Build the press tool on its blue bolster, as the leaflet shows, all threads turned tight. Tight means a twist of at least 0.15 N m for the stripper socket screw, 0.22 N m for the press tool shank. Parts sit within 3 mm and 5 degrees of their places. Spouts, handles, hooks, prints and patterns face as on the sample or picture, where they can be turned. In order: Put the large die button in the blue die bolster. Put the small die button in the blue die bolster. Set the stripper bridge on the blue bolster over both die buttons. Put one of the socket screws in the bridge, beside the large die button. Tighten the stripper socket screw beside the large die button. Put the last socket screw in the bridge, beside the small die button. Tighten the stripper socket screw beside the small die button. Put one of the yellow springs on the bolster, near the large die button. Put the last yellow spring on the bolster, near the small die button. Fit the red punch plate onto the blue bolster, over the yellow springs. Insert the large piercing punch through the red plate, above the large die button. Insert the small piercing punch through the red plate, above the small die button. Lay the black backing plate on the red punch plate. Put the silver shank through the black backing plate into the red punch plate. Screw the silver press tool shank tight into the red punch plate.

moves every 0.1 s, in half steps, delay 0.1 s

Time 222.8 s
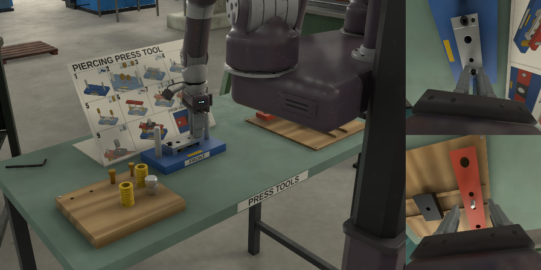C524 R568641625499600499438500579064e578523591 L494641562500600500447500585020e505526525

L501498498500396500500
L499498497499396502500
L499498497500396500500
L499498497500396500500
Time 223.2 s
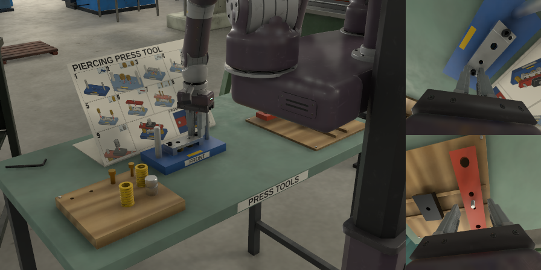C524 R568641625499600499438500579064e578523591 L494641562500600500403500525020e505526525

L500498496500396500500
L502498497500396500500
L501498498500396500500
L499498497502396501500
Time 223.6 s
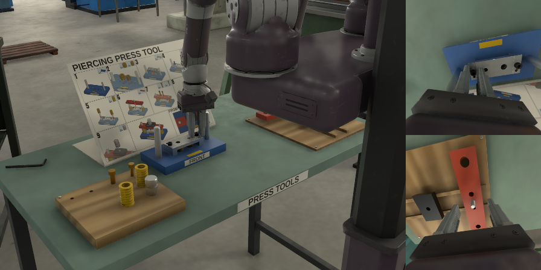C524 R568641625499600499438500579064e578523591 L494641562500600500414500450020e505526525

L499500497502398501500
L499498497500398500500
L499498497500404500500
L499498497500438500500
